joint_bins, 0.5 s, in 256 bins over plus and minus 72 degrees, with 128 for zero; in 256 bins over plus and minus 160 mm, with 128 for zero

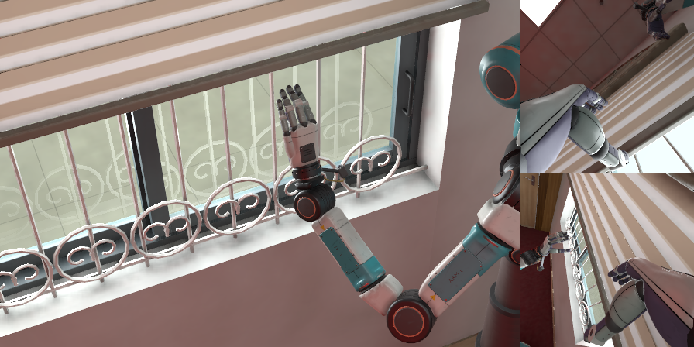R joints 163 27 -90 82 121 -110 61, 275 -64 1773, 0 0 -100, 100 0 0, 93, tips 15 -10 122, 21 103 119, 4 105 123, -13 105 119, -28 101 98. L joints 28 30 -15 108 19 26 36, 535 148 1537, 67 -65 36, 25 -25 -93, 88, tips 15 5 122, 21 -97 121, 4 -98 123, -13 -98 119, -28 -95 102. Torso joints 661. Camera -16 1548 2674, 31 -68 -66, -92 -38 -4

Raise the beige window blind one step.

128 128 128 128 128 128 128 255 128 128 128 128 128 128 128 128 128 128 128 128 128 128 128 127 129 129 129 128 128 128 255 128 128 128 128 127 128 128 125 128 128 123 128 127 126 127 128
